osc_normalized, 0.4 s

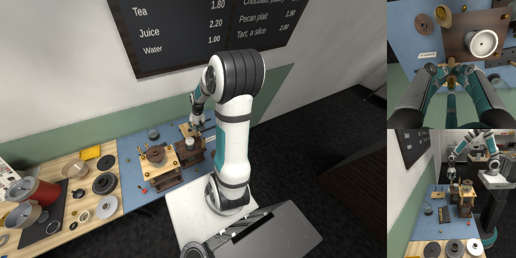R 493 -96 285, 0 0 -100, 87 49 0, 15, tips 0 -16 146, 15 -5 146, 9 12 145, -9 13 146, -15 -5 146. Base. Head -25 52. Camera 10 155 972, 56 -26 -79, -42 -91 0

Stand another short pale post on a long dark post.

[0.000, 0.000, 0.000, 0.000, 0.000, 0.000, 0.73, 0.000, -0.138, 0.066, 0.175, -0.055, 0.105, 0.108, 0.138, 0.102, -0.105, 0.146, 0.108, -0.177, -0.052, 0.104, 0.000, 0.000, 0.000, 0.000, 0.000]
